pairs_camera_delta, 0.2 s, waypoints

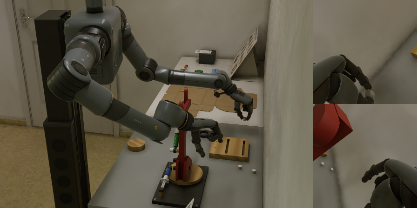R 190 143 1358, 42 87 27, 79 -49 36, 48, tips 17 2 123, 27 90 125, 6 44 75, -13 41 67. L 425 61 1907, 19 89 42, -90 -2 44, 3, tips 16 -32 123, 25 -59 124, 6 -44 66, -13 -42 58. Base. Camera 907, -1 -91 -41

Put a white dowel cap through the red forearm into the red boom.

R: position x=+0 y=+0 z=+0 thumb thumb_x=+0 thumb_y=+0 thumb_z=+0 index index_x=+0 index_y=+1 index_z=+0 middle middle_x=+0 middle_y=+0 middle_z=-1 ring ring_x=+0 ring_y=+0 ring_z=-1 | L: position x=-49 y=-3 z=-26 rotation rx=+4.3 ry=+14.1 rz=-4.9 grip=-3 thumb thumb_x=+2 thumb_y=-6 thumb_z=-1 index index_x=+0 index_y=+5 index_z=-2 middle middle_x=+0 middle_y=+0 middle_z=+0 ring ring_x=+0 ring_y=+1 ring_z=+1 | base forward=+0 left=+0 turn_left=+0.0
